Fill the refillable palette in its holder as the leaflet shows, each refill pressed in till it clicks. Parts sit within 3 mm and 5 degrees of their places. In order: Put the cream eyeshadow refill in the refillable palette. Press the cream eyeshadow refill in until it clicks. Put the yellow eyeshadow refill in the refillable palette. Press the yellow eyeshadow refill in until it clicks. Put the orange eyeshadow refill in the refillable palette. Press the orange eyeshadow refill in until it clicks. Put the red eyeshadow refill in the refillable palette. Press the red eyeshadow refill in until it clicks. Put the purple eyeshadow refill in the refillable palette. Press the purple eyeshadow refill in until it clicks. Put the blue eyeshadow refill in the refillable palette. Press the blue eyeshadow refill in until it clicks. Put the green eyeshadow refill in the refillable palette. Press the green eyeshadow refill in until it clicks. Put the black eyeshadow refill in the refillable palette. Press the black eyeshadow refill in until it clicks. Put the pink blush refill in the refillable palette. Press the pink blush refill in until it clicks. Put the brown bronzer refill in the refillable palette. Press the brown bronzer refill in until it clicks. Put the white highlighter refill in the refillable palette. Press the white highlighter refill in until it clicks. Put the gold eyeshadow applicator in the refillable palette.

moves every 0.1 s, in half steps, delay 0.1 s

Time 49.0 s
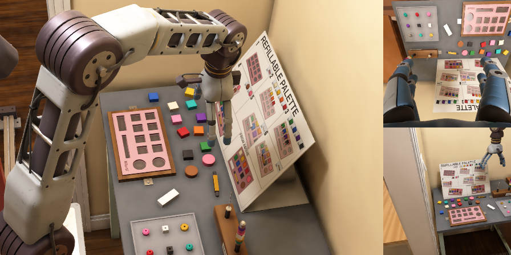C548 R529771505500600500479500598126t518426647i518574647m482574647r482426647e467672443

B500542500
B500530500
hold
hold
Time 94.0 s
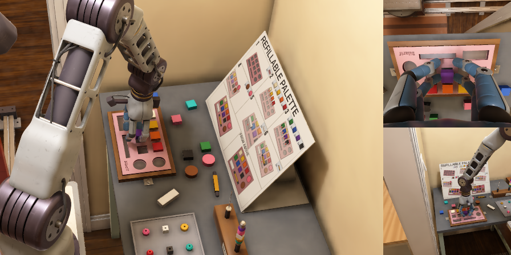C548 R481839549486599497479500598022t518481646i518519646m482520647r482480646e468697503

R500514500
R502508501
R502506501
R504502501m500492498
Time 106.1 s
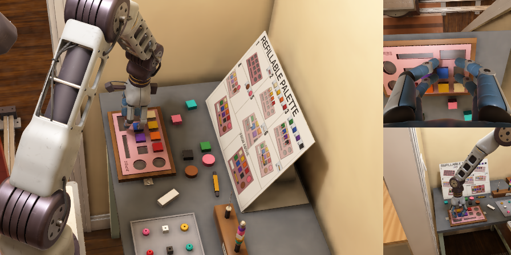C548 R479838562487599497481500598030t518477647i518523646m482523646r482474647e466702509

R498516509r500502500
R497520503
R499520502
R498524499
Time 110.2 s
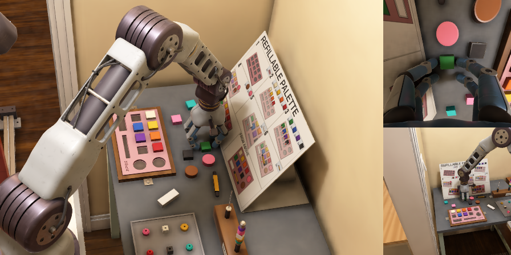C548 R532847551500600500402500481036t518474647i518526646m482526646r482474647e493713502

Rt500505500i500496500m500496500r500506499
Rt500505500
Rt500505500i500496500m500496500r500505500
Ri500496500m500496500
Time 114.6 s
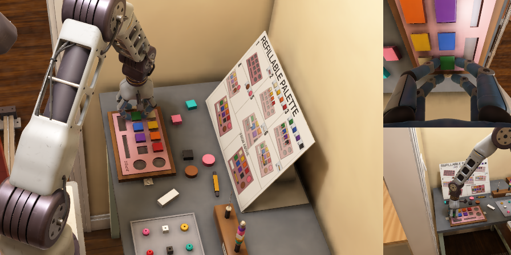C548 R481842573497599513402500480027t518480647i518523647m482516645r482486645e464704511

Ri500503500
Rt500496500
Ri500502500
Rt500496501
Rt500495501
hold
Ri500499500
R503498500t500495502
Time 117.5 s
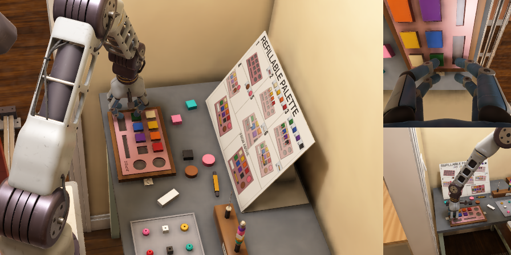C548 R476840572499599513402501480030t518477647i518523646m482523646r482477646e460702510

R566460443496502502500t500499499
R578468434494504501500
R586480428496504499500
R586488428494504498500t501501499
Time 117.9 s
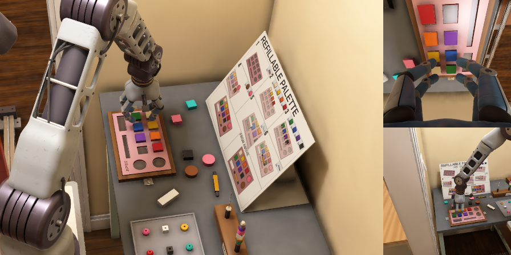C548 R488833561497599511402500482037t518473647i518526646m482526646r482474646e466696502

R585500425491502498500
R586504428491502498500
R584512430493504499500
R578518434493504499500
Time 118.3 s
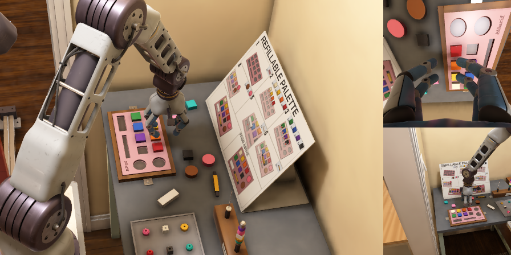C548 R506832547499600506401500483036t519474647i518526646m482526646r482474646e476694495

R562526447493504499500
R546530460494502498500
R526528478494502498500
R513520490494502498500
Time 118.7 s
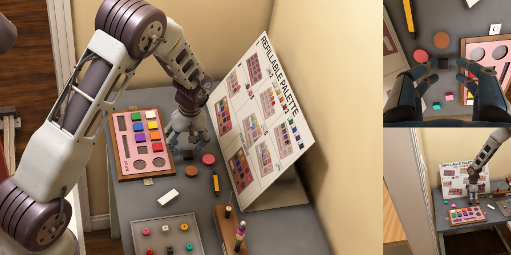C548 R519837535499600502401499486036t519474647i518526646m482526646r482474646e485697492

R503512497
hold
hold
hold
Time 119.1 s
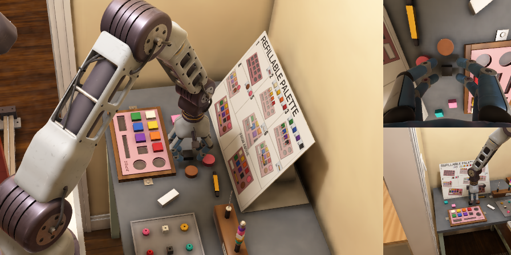C548 R520840534500600500401500487036t519474647i518526646m482526646r482474646e487699493

R502510501
R502522501
R503528500
R500526500
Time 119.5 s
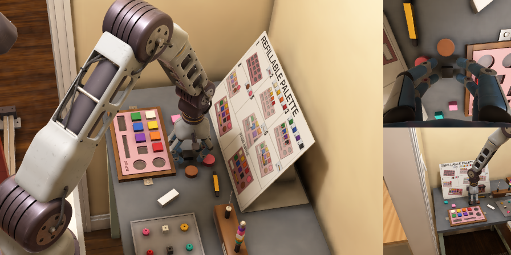C548 R521843534500600500401500487036t519474647i518526646m482526646r482474646e487700494

R500520500
R500514500
hold
hold
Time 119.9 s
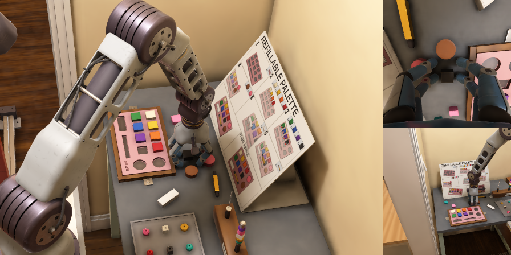C548 R521846534500600500401500487036t519474647i518526646m482526646r482474646e489703496

hold
Rt500503500i500497500m500497500r500503500
Rt500505500i500495500m500495500r500504500
Rr500504500
Rt500505500i500495500m500495500r500504500
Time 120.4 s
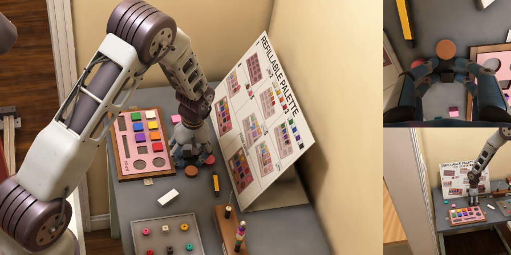C548 R521846534500600500401500487030t519477647i518523646m482523646r482476646e489703496

Rt500501500i500499500m500499500r500501500
Rt500508498i500489497m500489497r500511497
Rt500514494i500479491m500478491r500522491
Rt500518492i500475488m500473488r500527488
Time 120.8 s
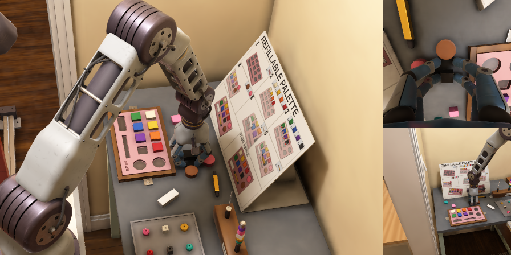C548 R521846534500600500401500487017t519483646i518516645m482520646r482480646e489703496

R497494500t500495502i500507503m500500501r500501501
R497482500
R486464501
R467450502498500499500
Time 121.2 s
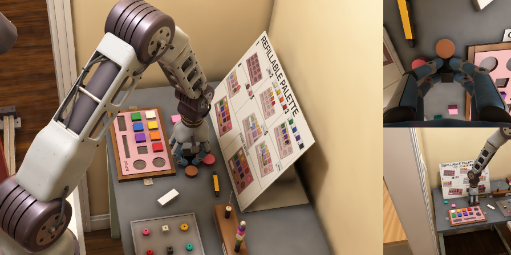C548 R520844534500600500401500487016t519483646i518515646m482521647r482479647e488702495

R442448504494498498500r500503500
R421458505491496498500m500497499
R408476504490494500500r500504499
R404492503490494500500
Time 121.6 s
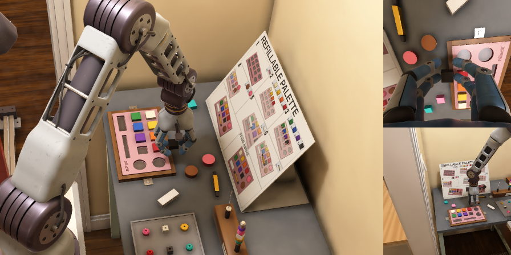C548 R507835534501600496401501485021t519482646i518519647m482521647r482479648e479694493

R414506504490494500500m500496499
R431514505492494501500r500504499
R453520503492496501500
R475520502493498499500m500495498
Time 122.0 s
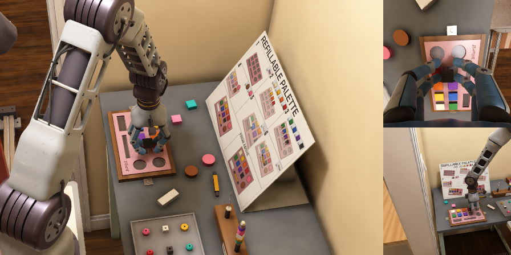C548 R491836535502599489402500481021t519482646i518519647m482521647r482480647e469692497

R489514501496498499500
Rr500505498
Rm500495498
R500500500
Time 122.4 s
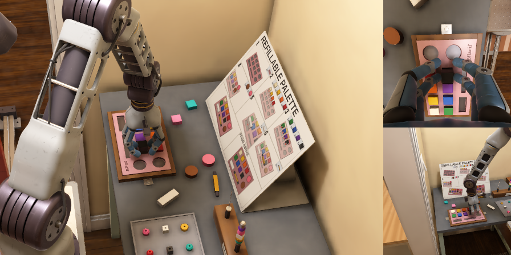C548 R489838535503599487402500480021t519482646i518519647m482520647r482480647e467694500

Rm500494498
R500504500m500494499r500506498
R502510501500498500500
R503514500
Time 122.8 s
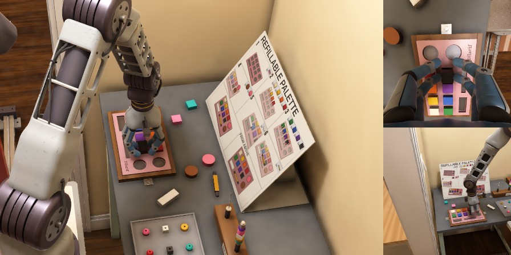C548 R489839535503599487402500480021t519482646i518519647m482520647r482480647e467694500

R501514498m500493498
R500510500
R499508502
R500504503m500492498r500506498
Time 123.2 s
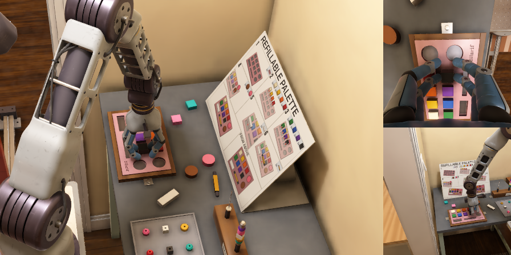C548 R489841535503599487402500479021t519482646i518519647m482520647r482480647e468696502

R499502504r500507498
R499502504t500496500i500504500m500496498r500503498
Rm500497498r500502498
R502502501t500496500i500504500r500501499
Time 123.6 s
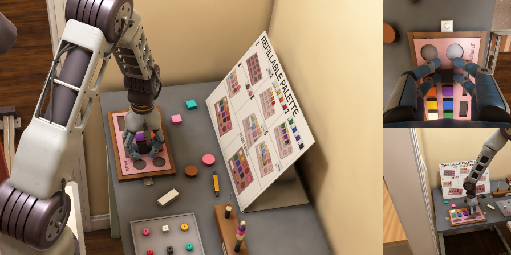C548 R489842535503599487402500479025t519480646i518520647m482520647r482480646e468697502

Rm500498499
Rr500501500
Rm500498499r500499500
hold
Rm500499500
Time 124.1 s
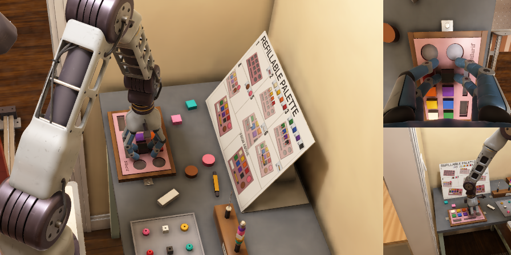C548 R489842535503599487402500479030t519477646i518523647m482521646r482480646e468697502

Rr500498501
hold
Rm500499500r500497501
Rr500496501
